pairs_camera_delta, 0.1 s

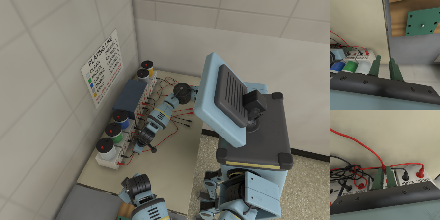R -181 239 1182, -41 50 76, -26 74 -62, 11. L -167 349 864, -35 39 85, -58 62 -53, 26. Base. Camera 1109, 1 -64 -77

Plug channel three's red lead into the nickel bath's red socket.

R: position x=-15 y=-4 z=+0 rotation rx=+0.0 ry=+0.3 rz=+0.4 grip=-10 | L: position x=+0 y=+0 z=+0 | base forward=+0 left=+0 turn_left=+0.0
